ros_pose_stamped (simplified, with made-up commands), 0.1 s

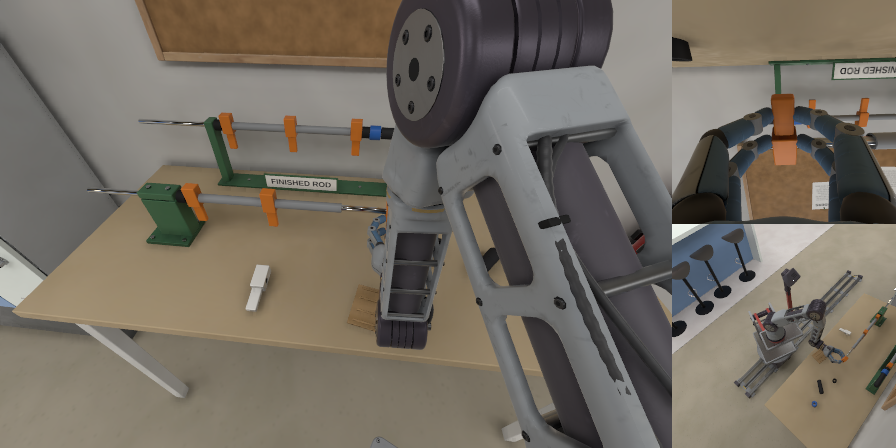R 759 346 105, 91 40 -9, -40 92 0, 18, tips 18 -17 144, 18 17 145, -18 21 145, -18 -21 146. Base. Head 30 44. Camera 292 230 561, 63 35 -69, 49 -87 0
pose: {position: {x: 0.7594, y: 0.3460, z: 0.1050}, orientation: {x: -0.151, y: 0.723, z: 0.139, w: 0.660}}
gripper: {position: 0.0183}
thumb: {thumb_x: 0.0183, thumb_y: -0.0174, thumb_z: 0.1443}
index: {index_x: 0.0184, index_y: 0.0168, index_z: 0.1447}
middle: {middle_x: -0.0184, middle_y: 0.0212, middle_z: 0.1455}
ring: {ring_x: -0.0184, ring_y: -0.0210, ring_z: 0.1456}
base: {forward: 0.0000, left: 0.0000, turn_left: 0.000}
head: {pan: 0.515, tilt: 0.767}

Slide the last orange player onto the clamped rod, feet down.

pose: {position: {x: 0.7595, y: 0.3459, z: 0.1048}, orientation: {x: -0.151, y: 0.723, z: 0.139, w: 0.660}}
gripper: {position: 0.0178}
thumb: {thumb_x: 0.0181, thumb_y: -0.0174, thumb_z: 0.1442}
index: {index_x: 0.0184, index_y: 0.0165, index_z: 0.1455}
middle: {middle_x: -0.0184, middle_y: 0.0206, middle_z: 0.1462}
ring: {ring_x: -0.0184, ring_y: -0.0202, ring_z: 0.1463}
base: {forward: 0.0000, left: -0.0001, turn_left: 0.000}
